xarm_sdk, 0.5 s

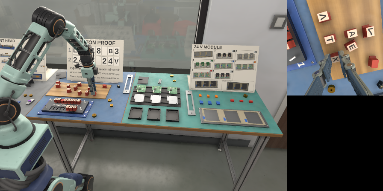R 534 -140 36, 1 0 -100, 100 1 1, 21. Base. Camera -456 -591 746, 80 10 -59, 11 -99 -2
arm.set_servo_cartesian([534.3, -140.1, 36.2, 179.7, 0.1, 90.3])
arm.set_gripper_position(129)
base.move(0.0, 0.0, 0.0)

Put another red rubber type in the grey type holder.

arm.set_servo_cartesian([533.5, -140.2, 60.8, 179.7, 0.1, 90.3])
arm.set_gripper_position(65)
base.move(0.0, -0.1, 0.0)
